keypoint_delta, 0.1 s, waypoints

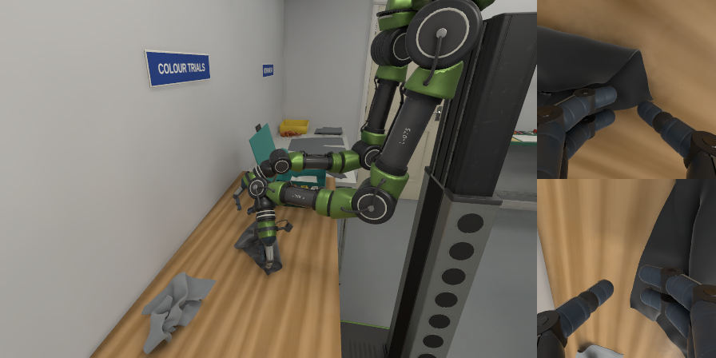R -95 526 966, -31 95 -4, 95 31 -1, 23, tips 0 -21 146, 12 20 147, -12 20 147. L -7 598 740, 0 100 0, 21 0 -98, 19, tips 0 19 146, 12 -17 147, -12 -17 147. Base. Camera 1494, 0 38 92, 100 0 0

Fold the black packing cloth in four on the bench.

R499500500507503500498500501t500500500i500500500m500500500 L500508500499500504501500496t500500500i500500500m500500500 B500501500
